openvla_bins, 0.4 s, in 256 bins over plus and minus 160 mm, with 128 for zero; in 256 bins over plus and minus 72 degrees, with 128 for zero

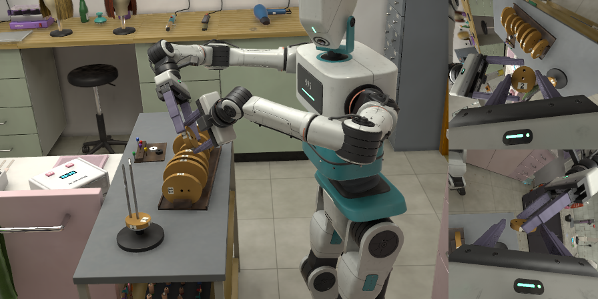R -99 -45 1616, 32 89 -32, -34 -21 -92, 96. L -84 -35 1608, -45 29 85, 39 92 -11, 66. Base. Camera 994, -6 -89 -45

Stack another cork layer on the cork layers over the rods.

115 97 157 136 137 128 192 128 128 128 128 128 128 108 128 128 128
